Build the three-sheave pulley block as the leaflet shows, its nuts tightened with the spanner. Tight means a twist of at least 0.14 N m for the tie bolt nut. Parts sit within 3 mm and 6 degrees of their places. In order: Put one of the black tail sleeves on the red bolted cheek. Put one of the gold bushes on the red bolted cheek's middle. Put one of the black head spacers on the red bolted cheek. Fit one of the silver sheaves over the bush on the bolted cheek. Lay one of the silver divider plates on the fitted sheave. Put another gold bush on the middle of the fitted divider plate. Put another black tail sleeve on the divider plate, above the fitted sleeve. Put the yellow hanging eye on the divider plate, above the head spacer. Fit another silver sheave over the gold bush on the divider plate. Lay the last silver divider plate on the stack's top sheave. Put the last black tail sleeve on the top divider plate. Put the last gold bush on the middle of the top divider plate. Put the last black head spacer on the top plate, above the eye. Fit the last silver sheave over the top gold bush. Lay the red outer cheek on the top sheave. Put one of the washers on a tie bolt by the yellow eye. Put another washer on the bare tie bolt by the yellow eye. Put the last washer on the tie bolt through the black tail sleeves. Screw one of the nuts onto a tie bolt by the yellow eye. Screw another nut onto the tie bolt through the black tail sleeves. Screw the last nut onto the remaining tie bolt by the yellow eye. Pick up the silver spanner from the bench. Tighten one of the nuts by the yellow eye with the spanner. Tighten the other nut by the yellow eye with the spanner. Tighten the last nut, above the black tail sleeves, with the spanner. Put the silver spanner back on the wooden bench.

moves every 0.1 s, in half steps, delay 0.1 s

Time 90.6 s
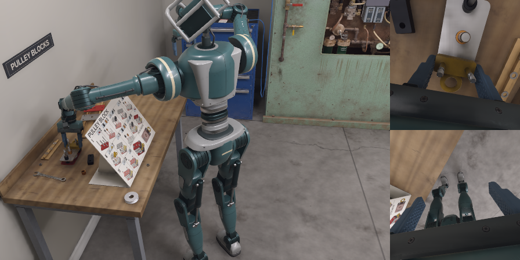C534 R480679700500600500582500557110e553635716 L341755594498598479400500509064e383667554

L500498500500500500510
L500498500500500500509
hold
hold
hold
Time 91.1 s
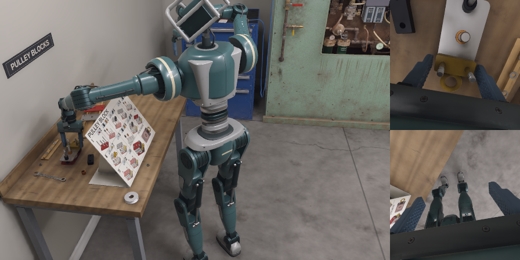C534 R481679700500600500582500557110e553635716 L341754594498598479400500509073e383667554

hold
Le499492502
hold
Le494482508
hold
